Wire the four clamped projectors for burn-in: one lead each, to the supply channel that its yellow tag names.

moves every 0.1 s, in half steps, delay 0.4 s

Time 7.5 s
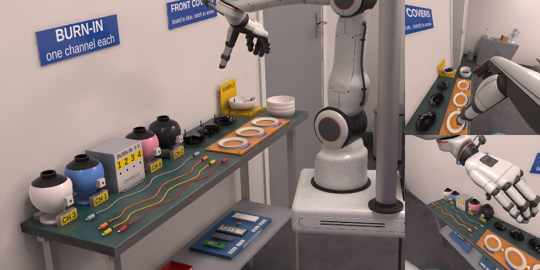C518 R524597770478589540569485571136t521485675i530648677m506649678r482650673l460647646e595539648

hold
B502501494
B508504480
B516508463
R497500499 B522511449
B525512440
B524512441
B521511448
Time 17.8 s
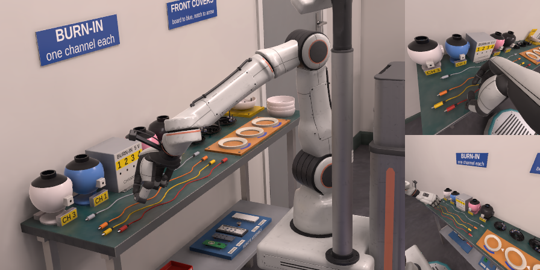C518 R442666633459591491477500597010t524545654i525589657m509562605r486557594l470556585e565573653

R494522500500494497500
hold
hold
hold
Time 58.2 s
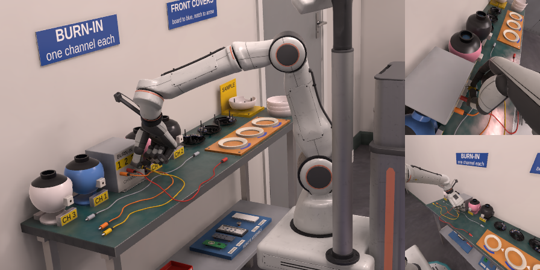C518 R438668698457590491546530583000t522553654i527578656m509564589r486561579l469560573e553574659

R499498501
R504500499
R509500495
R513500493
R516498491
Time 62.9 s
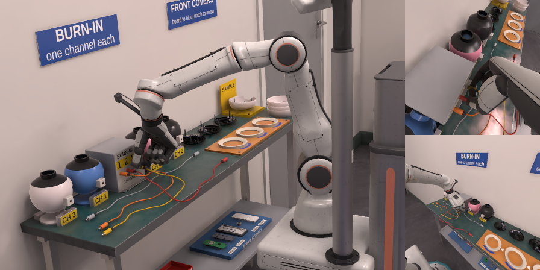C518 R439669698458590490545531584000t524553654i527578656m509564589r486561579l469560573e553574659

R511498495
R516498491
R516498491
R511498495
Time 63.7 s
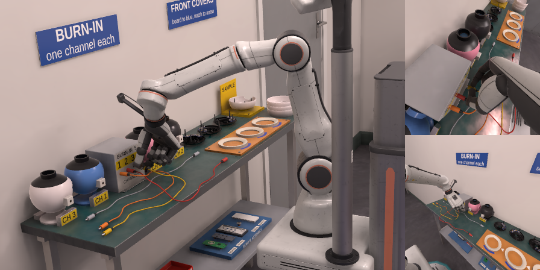C518 R441669696458590490545530584000t525553654i527578656m509564589r486561579l469560573e556574659

R487494507
R488498508
R490496507
R493494504
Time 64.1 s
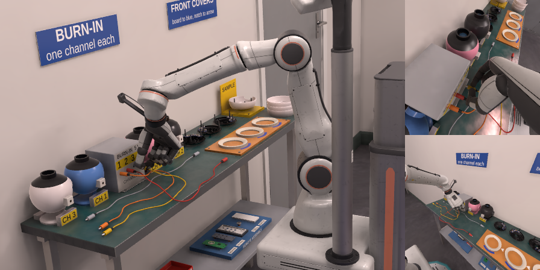C518 R441668696458590490545530584000t525553654i527578656m509564589r486561579l469560573e556574659

hold
hold
R499498501
R501500501
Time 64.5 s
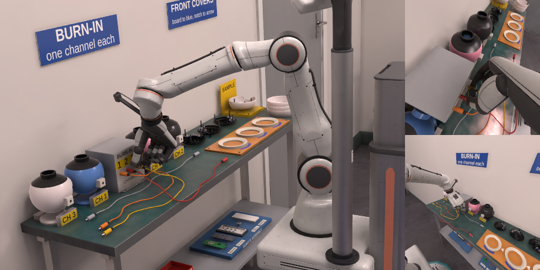C518 R438668697458590490545530584000t524553654i527578656m509564589r486561579l469560573e553574659

R506500497
R511498495
R516498491
R516498491
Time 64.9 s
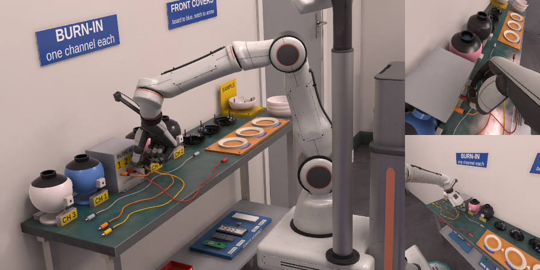C518 R438668697458590490545530584000t524553654i527578656m509564589r486561579l469560573e553574659

R511498495
hold
hold
hold
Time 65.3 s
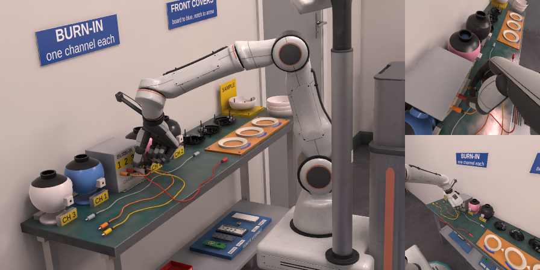C518 R440668696458590490545530584000t525553654i527578656m509564589r486561579l469560573e555574659

R498508507493500504500
R493514512488500508500
R491510514491500505500t502512495i501488493
R490500510
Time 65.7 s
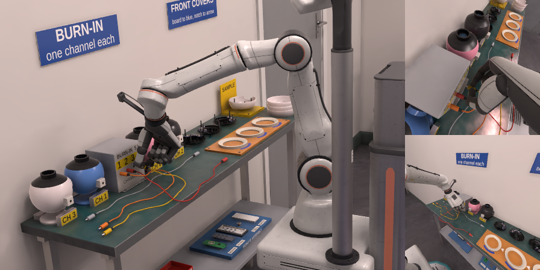C518 R441668696458590490545530584000t525553654i527578656m509564589r486561579l469560573e557574658

R489494505
R494490503
R496490501
R499494501
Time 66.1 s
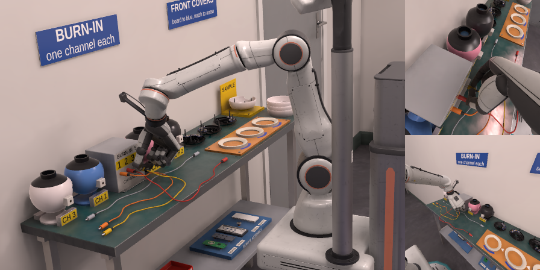C518 R439670697455588485544537582000t525553654i526578656m509564589r486561579l469560573e556574659

hold
hold
R496494501495504491500t504518491i504482489m500499501r499501500l501499500
R491492503491508484500t505524487i505477484m500499500
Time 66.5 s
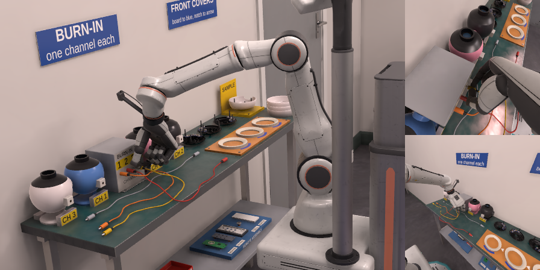C518 R438669698455588485544537582000t524553654i526578656m509564589r486561579l469560573e554574660

R489494505493506490500
R487496509497502497500t505525486i506475483m500500499
R487496509
R485496511
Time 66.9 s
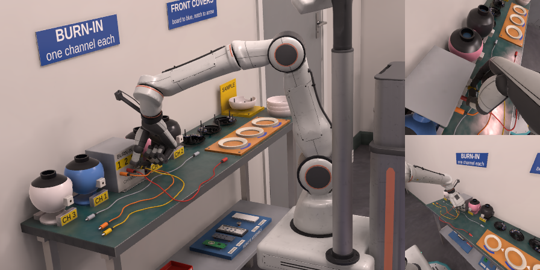C518 R438668698458589483547537580000t524553654i526578656m509564590r486561580l469560573e553574660

Rt506525486i506476484
hold
R493496507
hold
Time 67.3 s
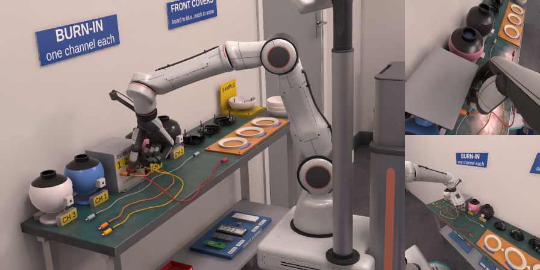C518 R437668698461590482550537578000t523554654i526578657m509564589r485561580l469559573e548576661

Rt505523487i505477485
R494496505t505519490i504481488m500501500r500501499l500500499
R496496504501500501500t504516492i503484491
R501496501508500512500t504514493i503486492
R504496499512500522500t503512494i502487493
R504496499509500516500t503511495i502488494
Ri502489494
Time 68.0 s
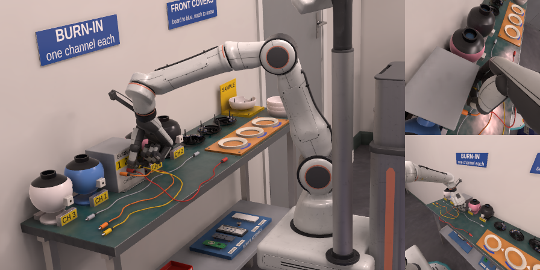C518 R436668698461590482550537578000t522554654i526578657m509564589r485561580l469559572e547576661

Rt502510495i502490494
hold
Rt501507497i501492496
R503496500501500501500t501502499i501497499
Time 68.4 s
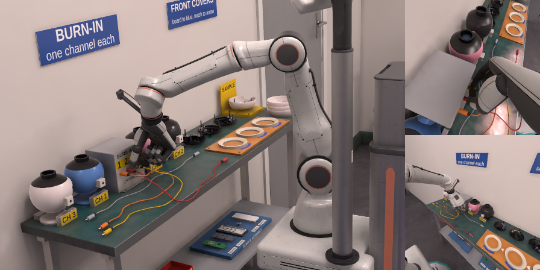C518 R436668699452587488547537580000t523553654i526578657m509564589r486562579l468559572e554574660

Rt500499500i500501500
Rt500499500
R501498499500500503500t500498500i500502500
R506500497501502504500t500497500i500502500
R511498495503502503500t500494500i499507499m500499502r500499502l500499502
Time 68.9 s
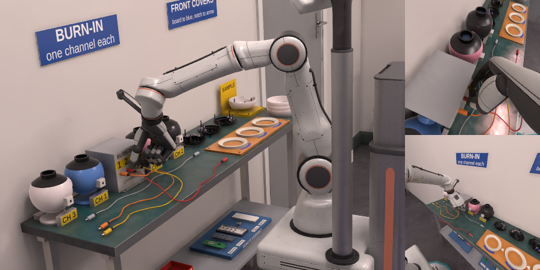C518 R436668699451587489547537580000t523553655i526578657m509564589r486562579l468559572e554574659

R522486488503498503500t501493500i499510499m500499508l502496504
R532474476503496503500t501495500i499507499m500499508r500497508l501499506
R537466452507488502500i500502500m500500508r500498505l502497506
R532466429510480502500i500499500m500499508r500498509l501499508
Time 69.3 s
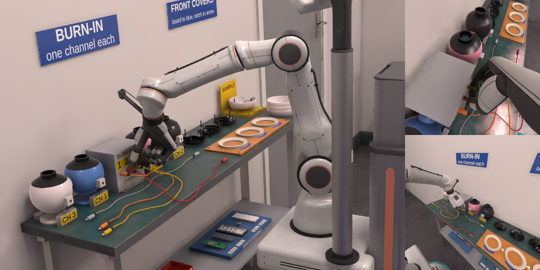C518 R436668698449586489546537580000t524551655i526581658m509564589r486562579l468559572e555574659

R523470413513472502500m500499507r500499507
R510478406514466503500m500499505r500499506l500501504
R493484402514462503500m500500503l500500502
R482488402516458502500r500499502
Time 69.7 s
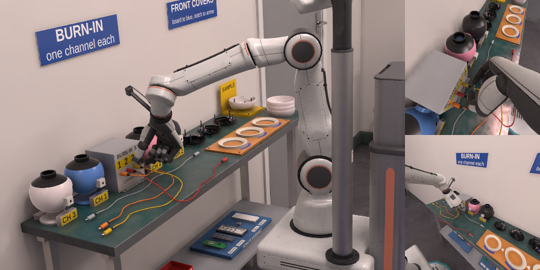C518 R442663692448585490542535584010t524545655i525589656m509563597r486559586l469557578e565573657

R471494407514454500500l501500501
R459500412514452500500
R449506419514452500500
R443514425513452502500
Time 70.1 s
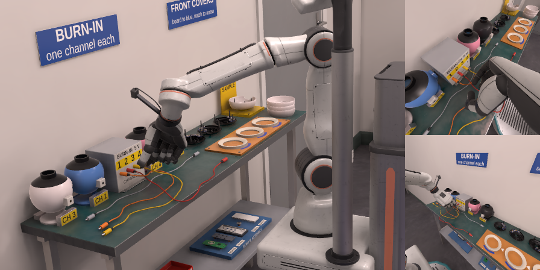C518 R444658672449585487520526595010t524545655i525589657m509562604r486558593l469556584e575572657

R437524430514452503500
R433532437516456502500
R437542450513462499500
R443548466511468498500
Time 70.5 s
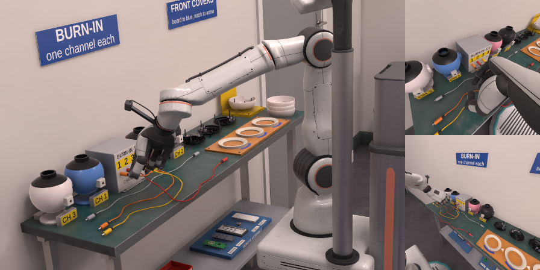C518 R436658652455587481486514598010t524545655i525589657m509562605r486557594l470555585e571572656

R458544484509480497500
R473536498506492497500
R486520505
R496506504500500500500
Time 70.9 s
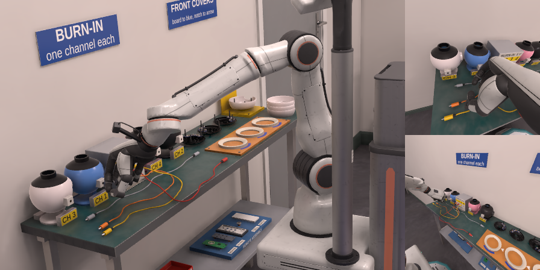C518 R422665638463590478455503589010t524545655i525589657m509562605r486557594l470555585e559573652

hold
hold
R491500508504500496500
R480502513507498490500t500501500i500499500
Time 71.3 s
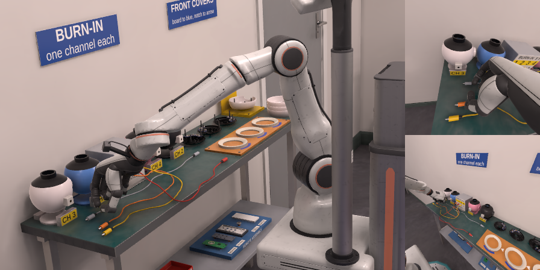C518 R416674635468592479446500584010t524545655i525589657m509562605r486557594l470555585e550575650

R474508516509498483500
R473514517510500482500
R475522515510500485500
R483528511509500489500
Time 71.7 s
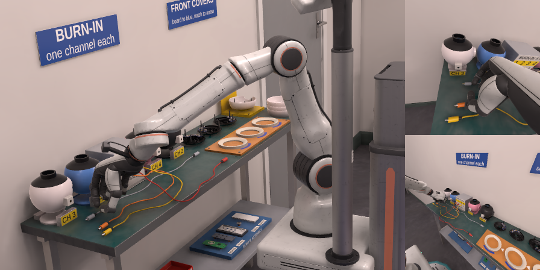C518 R415674636469593481446500584010t524545655i525589657m509562605r486557594l470555585e549576650

R490526507506500495500
R497520503
R501510501500500500500
hold
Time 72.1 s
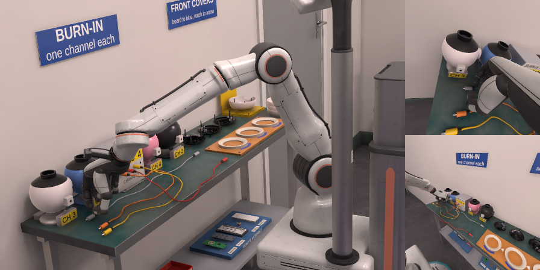C518 R410677640481597487446500584008t525545655i525588657m509562605r486557594l470555585e538580648

hold
Rt500502500i500497500
Rt500504500i500495500
hold
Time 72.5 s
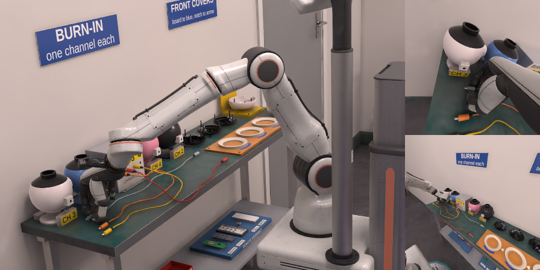C518 R408682641484598490446500584008t525546654i525588657m509562605r486557594l470555585e534581647

R501500501t500503500i501495500
Rt500503500i501495500
hold
Rt500500499i500499499
Rt500505497i500495497m500500497r500501497l500500497
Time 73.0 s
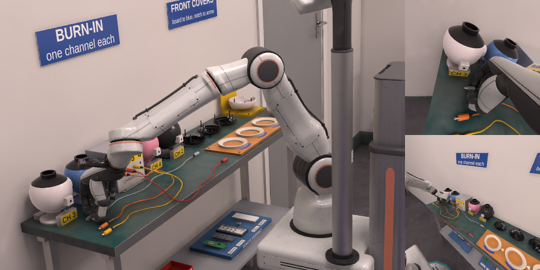C518 R408682641484598490446500584003t525549654i525584657m509562605r486557594l470555585e534581647

Rt501509495i502491494m500499495r500500496l501500496
Rt501511495i502489494r500500496
R503494500t501511496i502490496m500500495r500500496l501501496
R510480499t501507498i501494498m500500495r500500496l501501496
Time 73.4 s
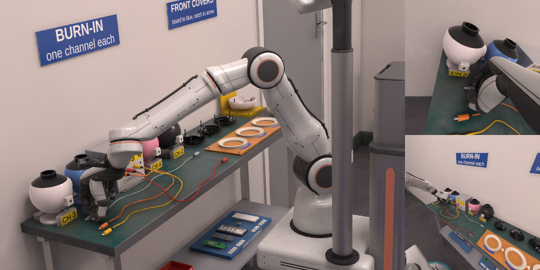C518 R408682641484598490446500584000t525550654i526581657m509562605r486557594l470555585e534581647

R520464498497502503500t500503499i500497499r500500496
R537448501494508505500i500497499m500500496r500501496l500501497
R554438507490514510500m500500496r500501496l500501497
R570430516487520515500t500506498i501495498m500500496r500501496l500501497
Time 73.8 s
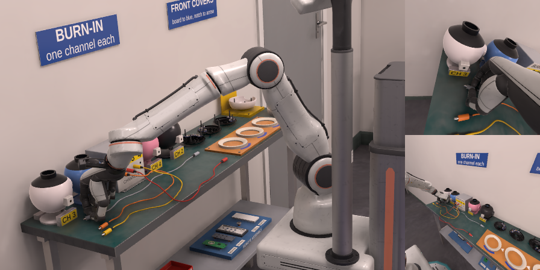C518 R408682641484598490446500584000t525552653i526578655m509561600r486557589l470556580e534581647

R584430525482526516500t500507497i501493497m500501496r499501496l500501497
R592436537482532516500t500508497i501492496
R593446547482538516500t501509496i502491496m500502498r499502498l500501498
R590458561483544514500t501511496i502490495m500502498l500501499
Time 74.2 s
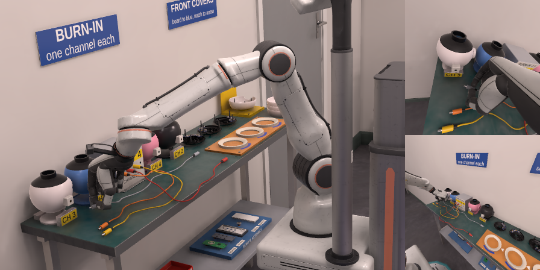C518 R415672641479597486451501587000t525552654i526579656m509562594r486558584l470557576e544577649

R582470573484546509500t501512495i502489494r500502499
R574484587484548504500r500502499
R561498594487548501500t501512494i502488494
R549514599489546500500
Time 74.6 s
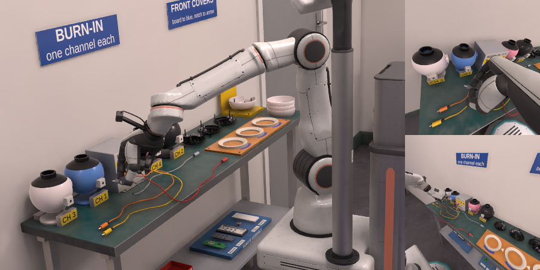C518 R433658648461590481472508596000t525552654i526578656m509563590r486558581l469559573e569572655

R538526602489546500500
R523536604489544500500
R512542601490540501500
R497544588493532501500
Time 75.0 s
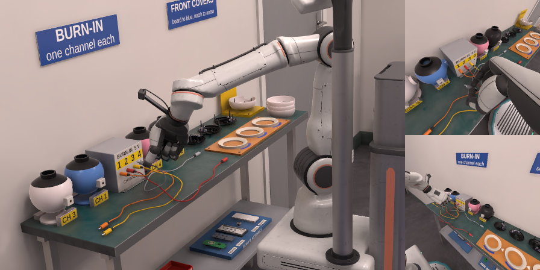C518 R449654666450585486506519598000t525553654i526578656m509564589r486561580l469559572e583573658

R483542573497524500500
R474534552500514500500
R475524535
R485512516
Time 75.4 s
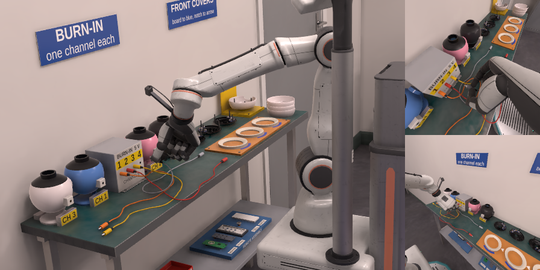C518 R454661688445584495535528589000t525553654i526578656m509564589r486561579l469559572e581573656

R494502505500502500500
Rt500510496i502490495
R501500501t500506498i501493497
R501500501501500501500t500505498i501495498
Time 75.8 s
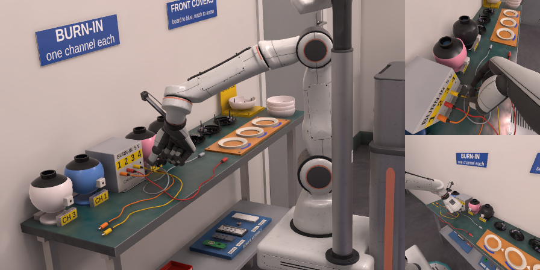C518 R450669700445583499545531584000t525553654i526578656m509564589r486561579l469559572e570572657

hold
Ri501494497
R496500504496498496500
R488500511491494487500
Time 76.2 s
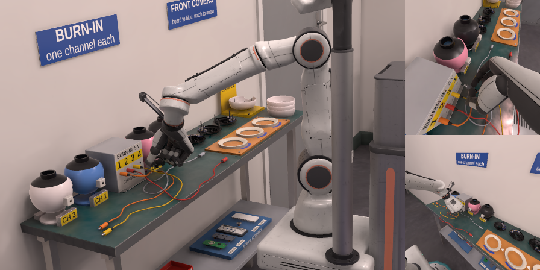C518 R449669701445584499545531584000t525553654i526578657m509564589r486561579l469559572e569572657

R482500516489492483500
R482500516489492483500
R485500514492494488500t500507497i501493496
R487500512t501508496i502492495
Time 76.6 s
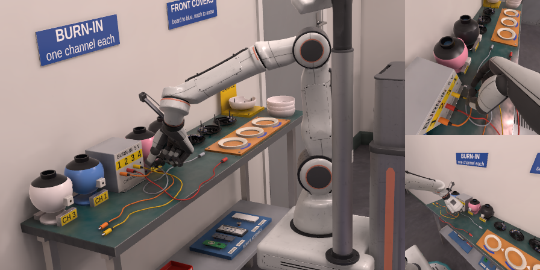C518 R448669701446584498545531584000t525553654i526578657m509564589r486561579l469559572e568572657

R488496508t500507497i501493496
R491492503t500505497i501494497
R496490501t500505498
Rt501506497i501493496
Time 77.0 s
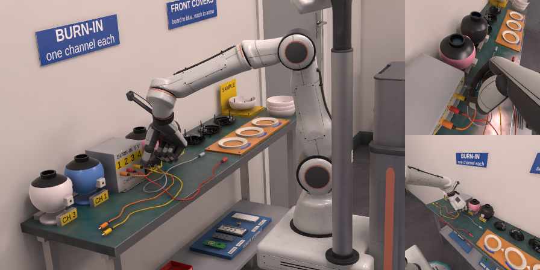C518 R445670704457589489544532584000t525553654i526578657m509564589r486561579l469559572e559573659

R499496501t502508497i502492496
Rt502509496i502491495
Rt502510495i502490494
Rt502512495i502488494
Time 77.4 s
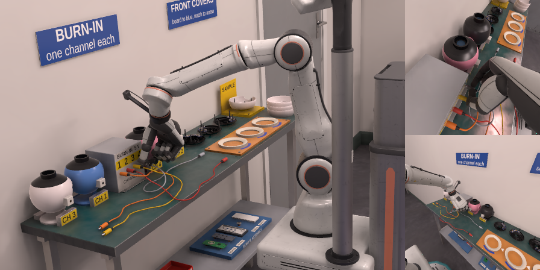C518 R443669705457589489544532584000t524553654i526578657m509564589r486561579l469559572e557574660

R497496503497502494500t503519490i503482489m500499501l501500501
R496494504493508487500t504524487i505477485
R491494505491510487500t504524486i504476484
R487494507t505526485i504475483
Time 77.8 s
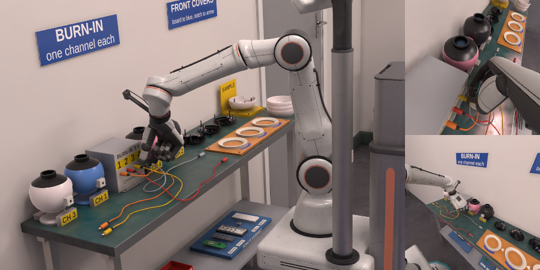C518 R443669705457589489544532584000t524553654i526578656m509564589r486561579l469559572e557574660

R488498508i505475484m500501499
R488498511l500500499
R488498511
hold
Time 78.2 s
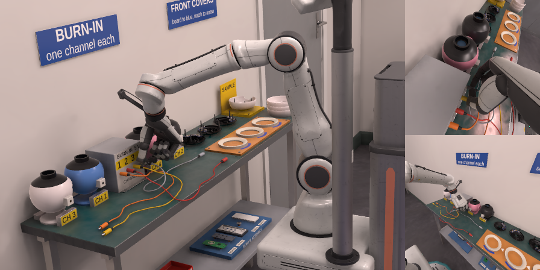C518 R443668705462592487550532580000t523553654i527578657m509563590r486561580l469559573e552575661

hold
Rt506524487i505477485
R498498504501500501500t505520490i504481488
R503498503507500510500t505516492i503484490
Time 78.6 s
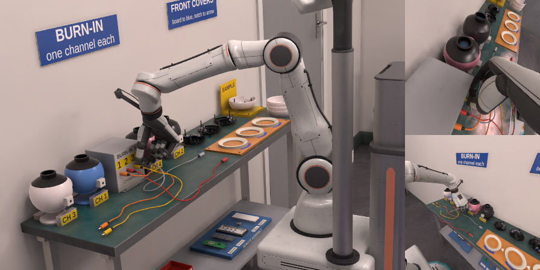C518 R441668705463592486551533580000t523554654i526578657m509564589r486561579l469559572e550575662

R506498500512498519500t505514493i503486492
R504496502509498516500t504513494i501487492
R498494504t501512494i497487491
Rt503511495i499488492
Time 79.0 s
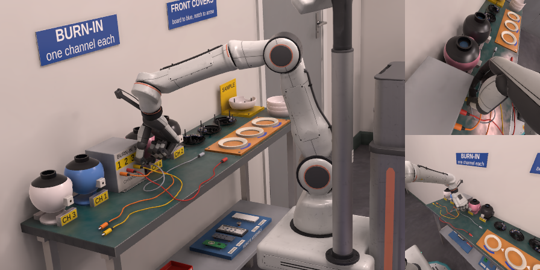C518 R441668705462591487551532580000t523553654i526577657m509564589r486561579l469559572e550575662

Rt503510495i499489493
Rt504510495i501490494
Rt503506497i501494496
Rt501502499i501498499
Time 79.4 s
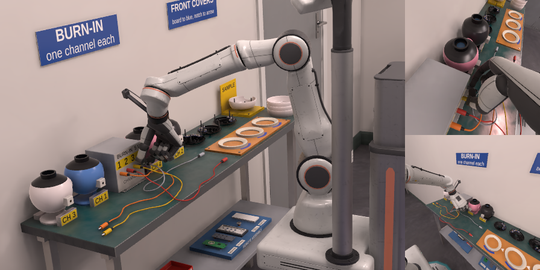C518 R441668706454588492548532582000t524553655i528578658m509564589r486561579l469559572e556574660

Rt500499500i501501500
R503498500i500501500
R504498499t500498500i500502500
R506500497503502503500t500497500i500503500
R510498496504502504500t500494500i499507500m500499503r500499502l500499502
R524486494504504504500t500490500i498511500m500499508
R544472494503506503500t500493500i498509499m500499508r500497509l501497507
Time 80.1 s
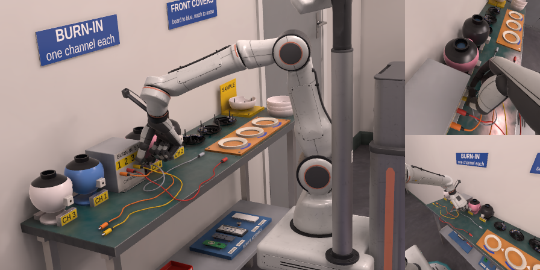C518 R441668706454588491547532582000t524552655i527579658m509564589r486561579l469559572e556574660

R569464498506514503500t500497500i499505499m499500509r500498506l501498504
R586464504511524503500m499499508l501498508
R593468517514534500500m500499507r500500503
R591476530517538498500m500499505l501499506
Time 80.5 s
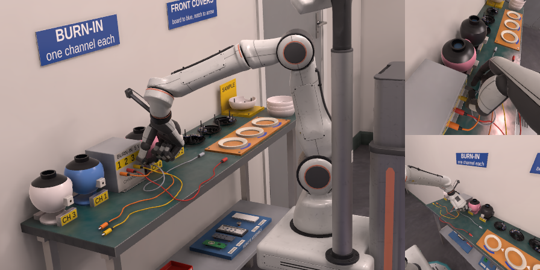C518 R444667705452588494548532582008t524546655i526586657m509563592r486560581l468559573e560573659

R583486548517542492500r500500503l501500503
R576492563515546489500r500500503l501500502
R564502574512548486500r500500503
R555510582509548483500r500500503
